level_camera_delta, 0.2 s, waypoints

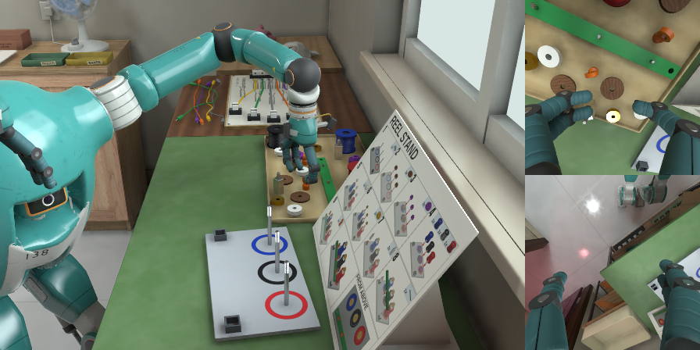R -353 348 617, 0 100 0, 54 0 84, 126, tips 0 -75 146, 12 74 147, -12 74 147. L 79 568 1092, 0 100 -1, 37 -1 -93, 50, tips 0 34 131, 12 -33 132, -12 -33 132. Base. Camera 628, -1 46 89, 100 2 0

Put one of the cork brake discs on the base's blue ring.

L500526500500500500499t500500500i500500500m500500500 B500500500
